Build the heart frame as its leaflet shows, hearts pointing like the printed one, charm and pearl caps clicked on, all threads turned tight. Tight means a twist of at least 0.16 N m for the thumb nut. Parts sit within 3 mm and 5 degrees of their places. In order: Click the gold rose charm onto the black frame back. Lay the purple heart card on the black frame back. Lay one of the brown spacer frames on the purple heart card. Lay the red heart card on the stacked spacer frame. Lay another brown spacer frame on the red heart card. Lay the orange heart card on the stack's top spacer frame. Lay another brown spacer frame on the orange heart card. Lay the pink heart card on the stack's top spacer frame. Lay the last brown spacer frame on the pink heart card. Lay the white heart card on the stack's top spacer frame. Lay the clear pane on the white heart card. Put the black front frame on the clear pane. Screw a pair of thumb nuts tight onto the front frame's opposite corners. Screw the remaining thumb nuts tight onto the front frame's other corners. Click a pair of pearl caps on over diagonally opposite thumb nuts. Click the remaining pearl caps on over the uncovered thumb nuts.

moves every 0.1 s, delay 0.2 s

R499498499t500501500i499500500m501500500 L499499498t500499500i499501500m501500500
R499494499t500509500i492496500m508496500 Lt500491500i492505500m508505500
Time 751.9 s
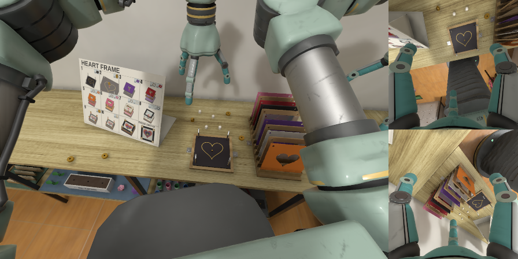C550 R604560321501600499402500482142t500418647i571541647m429541647e536517326 L502563347500600500598500518142t500582647i571459647m429459647e444512307

R499487499t500512500i490494500m510494500 Lt500488500i490506500m510506500
R499485498t500511500i491494500m509494500 Lt500489500i490505500m510506500
R499487498t500508499i491495499m509495499 Lt500492500i491505500m509505500
Rt500506500i491495500m509495500 Lt500494500i490505500m510506500
Rt500505500i491495500m509495500 Lt500495500i490506500m510506500
Rt500506500i490494500m510494500 Lt500495500i491506500m510505500
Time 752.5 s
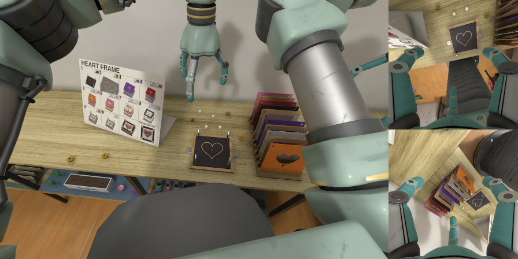C550 R604557321500600499402500482119t500432647i559534647m441534647e536514325 L502563346500600500598500518120t500568647i559466647m441466647e444513307

Rt500507500i490494500m510494500 Lt500493500i490506500m510506500
Rt500508500i490494500m510494500 Lt500492500i490506500m510506500
Rt500508500i490494500m510494500 Lt500492500i490506500m510506500
Rt500508500i490494500m510494500 Lt500492500i490506500m510506500
R499498497t500508500i490494500m510494500 L498497497t500491500i489506500m510506500
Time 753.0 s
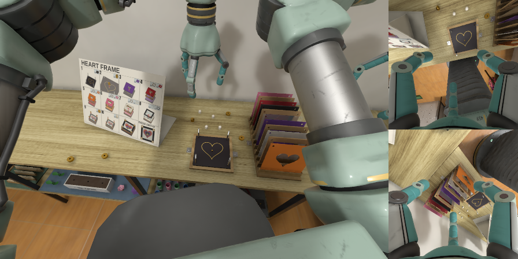C550 R604557321500600499402500482090t500442647i544525647m456525647e536514325 L502563347500600500598500518090t500558647i544475647m457475647e444512307

R498497497t500508500i489494500m511494500 Lt500491500i489506500m511506500
Rt500511500i489494500m511494500 Lt500489500i489506500m511506500
Rt500512500i489494500m511494500 Lt500488500i489506500m511506500
Rt500512500i489494500m511494500 Lt500487500i495503500m505503500
Rt500512500i490494500m510494500 Lt500487500i495503500m505503500
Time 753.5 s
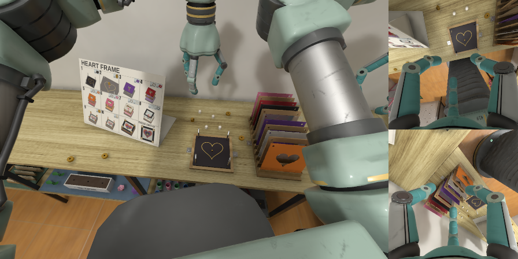C550 R604556320500600499402500482058t500455647i529517647m471517647e536513325 L502563346500600500598500517057t500544647i528484647m472484647e444512307

Rt500513500i495497500m505497500 Lt500487500
Rt500513500i496497500m504497500 Lt500495498i491505497m509505497
Rt500507500i498499499m502499499 Lt500497499i499501499m501501499
R499497499t500505498i490494496m510494496 L499497498t500498500
R499492499t500503500i499499500m501499500e500496501 L499492498e501495501
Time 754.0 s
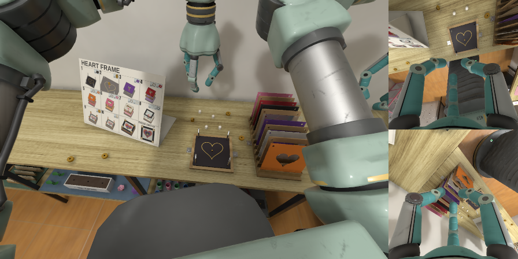C550 R603556320500600499402500482027t500475647i517510647m483510647e536513325 L502563346500600500598500518031t500525647i520489647m480489647e444512307

R499483499t500505499i495497498m505497498e500487501 L499483498i501499501m499499501e501486501
R499473498t500511496i490494494m510494494e500477501 L499473498t500499500e502477500
R499465498t500501500i503502501m497502501e500470499 L499465498e503470499
R499464498e500470499 L499465498e503469499
R499466498e500471500 L499467498e503471500
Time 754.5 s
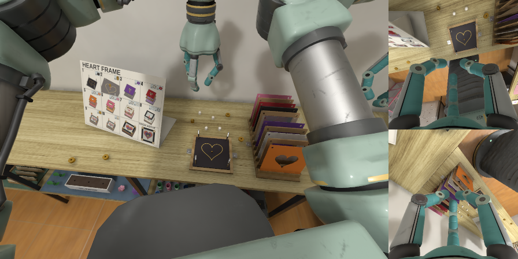C550 R603556320500600499402500482008t500484645i509505644m491505644e536513324 L502562346500600500598500518031t500523647i520488647m480488647e444512306

R500468499e500473501 L499469499e502472501
R500470499e500473502 L499470499e502472501
R500473499e500476503 L499473499e500474502
R499481498e499483504 L499481498e500481503
R499489498
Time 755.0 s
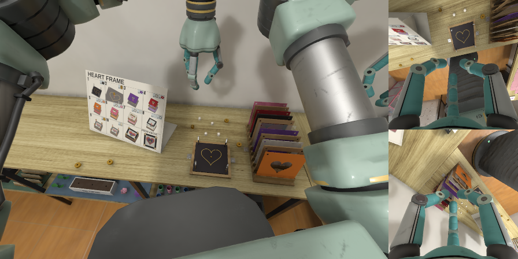C550 R604554320500600499402500482019t500483646i515509647m485509647e536512324 L502561346500600500598500517030t500523647i520488647m480488647e444511306

hold
hold
hold
hold
hold
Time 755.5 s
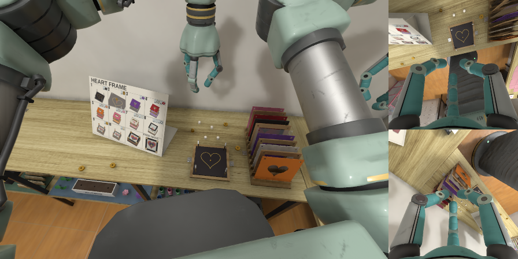C550 R604557320500600499402500482019t500483646i515509647m485509647e536514325 L502563346500600500598500517030t500523647i520488647m480488647e443513307

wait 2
R500497497500501499500
R502495494499503499500
R504493489498505498500
R506490484497508497500
R508488479497511496500
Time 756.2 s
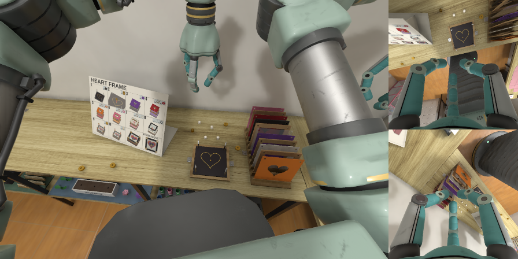C550 R604556319501600499401501484019t500483646i515509647m485509647e536513325 L502563346500600500598500518030t500523647i520488647m480488647e443512307

R510485474496514495500
R511482469495516494500
R511479464494519493500
R510477460493522492500e513505504
R509474455492525491500e515506504
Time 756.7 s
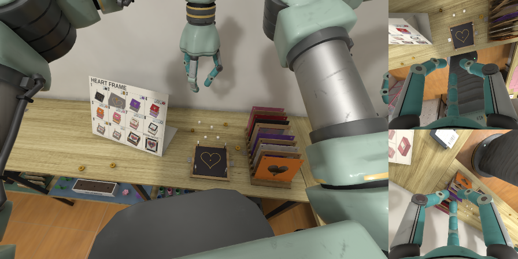C550 R608551311506600493400506499019t500483646i515509647m485509647e538513325 L502563346500600500598500518030t500523647i520488647m480488647e443512307

R506471451492528491500e516506504
R503469447492531490500e517506504
R499466444491533489500e518506504
R493465442491536488500
R487463440491538487500
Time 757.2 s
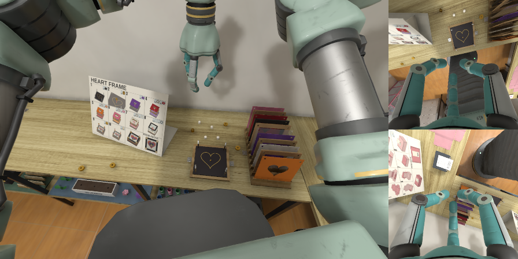C550 R611541293513597480407519532019t500483646i515509647m485509647e544514326 L502563346500600500598500518030t500523647i520488647m480488647e443512307

R480462440491541486500
R473462440491543485500
R465462443491545484500e523509503
R457464445491545484500e525509502
R451466447493544485500e528505500
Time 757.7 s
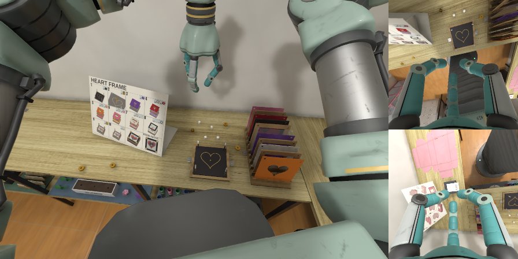C550 R605527271515591462440540570019t500483646i515509647m485509647e552514326 L502563346500600500598500517030t500523647i520488647m480488647e443512307

R446470449497539489500e531496495
R444476450502533494500e536485489
R443484451507527499500e541476482
R444492454511521503500e546471475
R444499460514517506500e549469469
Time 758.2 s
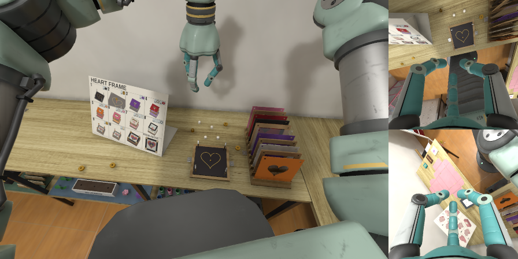C550 R586515251507587451490550586019t500483646i515509647m485509647e563513325 L502563346500600500598500518030t500523647i520488647m480488647e443512307

R445505468516514507500e551471464
R446509478517512508500e552474461
R449512488518511507500e552478459
R453513498517510506500e550483459
R459513507514510503500e545489463
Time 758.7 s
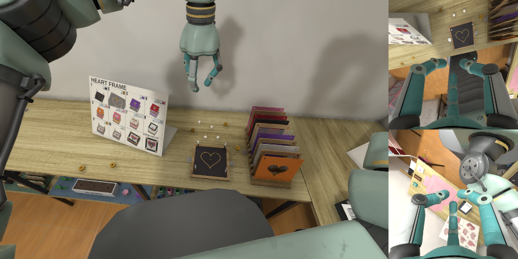C550 R565516239492594468508532594019t500483646i515509647m485509647e581501313 L502563346500600500598500518030t500523647i520488647m480488647e443512307

R464512514509511500500e537495469
R468511519504512496500e528499477
R471511522498513493500e521501484
R474511524495514491500e516503489
R478513525493515490500e513504492
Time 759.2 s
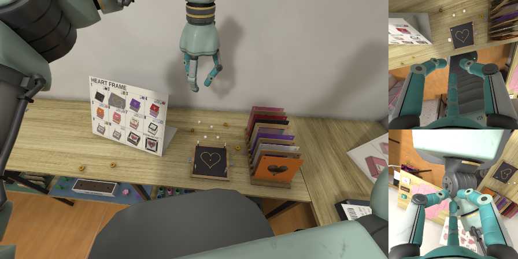C550 R550521243488598483522519596019t500483646i515509647m485509647e596495299 L501563346500600500598500518030t500523647i520488647m480488647e443512307

R481515525492515490500e512505493
R485517525491514490500e512505494
R489518525491514490500e512505494
R492520525491513490500e512505494
R495522524491513491500e512507495
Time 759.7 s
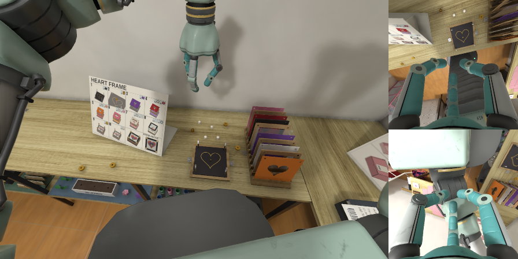C550 R543527253497597475542524587019t500483646i515509647m485509647e601496295 L502563346500600500598500518030t500523647i520488647m480488647e444512307

R498522523490512491500e512507495
R501523521490512492500e512508495
R503523519490511492500e511508495
R505524517491510493500e511508495
R507523515491510493500e511508495
